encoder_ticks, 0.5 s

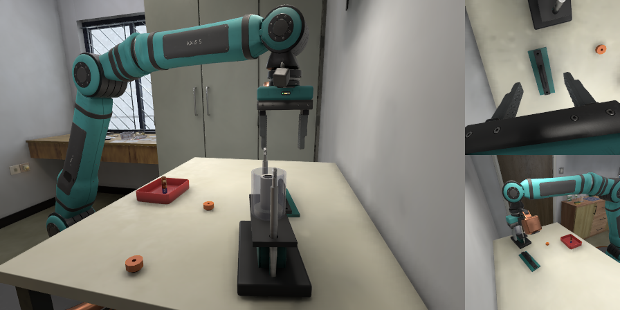R joints 3 22 68 0 90 -112, 872 -40 999, 0 -1 -100, -94 -33 0, 70. Camera 961 -565 1090, -36 91 -22, 93 36 -2
2079,2293,2820,2044,3077,773,70

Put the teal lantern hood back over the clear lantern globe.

2051,2286,2924,2048,2979,802,70
